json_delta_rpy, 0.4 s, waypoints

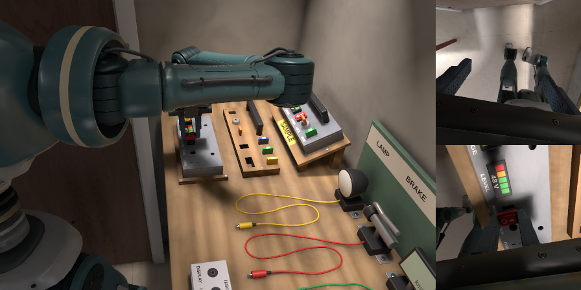R 367 -290 79, 0 -1 -100, 30 -96 1, 29. L 293 196 299, 0 0 -100, 0 -100 0, 110. Base. Camera -404 -463 650, 78 10 -61, 14 -99 2

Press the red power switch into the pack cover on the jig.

{"right": {"position": {"x": 2.2, "y": -0.3, "z": -3.0}, "rotation": {"roll": 0.0, "pitch": -0.1, "yaw": 0.1}, "grip": 0.00}, "base": {"forward": 0.1, "left": 0.0, "turn_left": 0.0}}
